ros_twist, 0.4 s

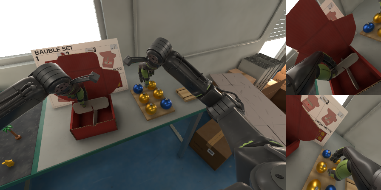R 565 -244 153, 0 -1 -100, 99 -10 0, 27, tips 15 26 124, 23 68 126, 7 68 125, -10 40 66, -22 39 60. L 560 38 129, -3 0 -100, -99 15 3, 0, tips 16 -40 125, 24 -54 125, 6 -52 126, -10 -43 56, -22 -42 51. Base. Camera 100 -34 532, 68 -29 -67, -40 -92 0

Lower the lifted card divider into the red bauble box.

right_twist: {linear: {x: 0.000, y: 0.000, z: 0.000}, angular: {x: 0.00, y: 0.00, z: 0.00}}
right_gripper: {position: 0.070}
right_thumb: {thumb_x: 0.000, thumb_y: -0.087, thumb_z: -0.004}
right_index: {index_x: -0.019, index_y: 0.084, index_z: -0.005}
right_middle: {middle_x: 0.000, middle_y: -0.053, middle_z: -0.110}
right_ring: {ring_x: 0.000, ring_y: 0.000, ring_z: 0.000}
right_little: {little_x: 0.000, little_y: 0.000, little_z: 0.000}
left_twist: {linear: {x: 0.000, y: 0.000, z: 0.000}, angular: {x: 0.00, y: 0.00, z: 0.00}}
left_gripper: {position: 0.000}
left_thumb: {thumb_x: 0.000, thumb_y: 0.000, thumb_z: 0.000}
left_index: {index_x: 0.000, index_y: 0.000, index_z: 0.000}
left_middle: {middle_x: 0.000, middle_y: 0.000, middle_z: 0.000}
left_ring: {ring_x: 0.000, ring_y: 0.000, ring_z: 0.000}
left_little: {little_x: 0.000, little_y: 0.000, little_z: 0.000}
cmd_vel: {linear: {x: 0.000, y: 0.000}, angular: {z: 0.000}}
